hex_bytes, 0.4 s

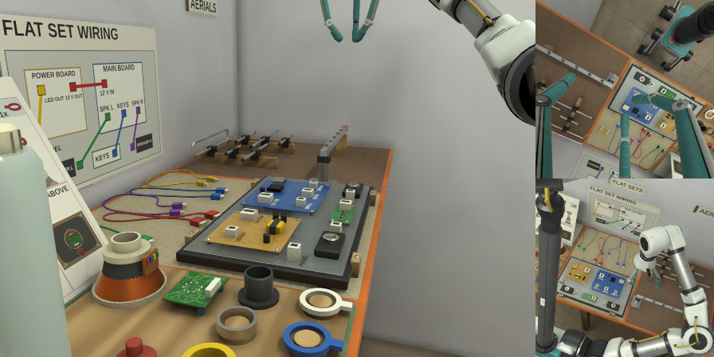R 165 -29 906, 0 100 0, -32 0 -95, 78, tips 0 -96 200, 17 10 199, -17 10 199. Base. Camera 1042, 0 29 96, 100 -1 0

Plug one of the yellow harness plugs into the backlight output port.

4A48CBA097537D34AD8E2800800800800800800800800800800800800
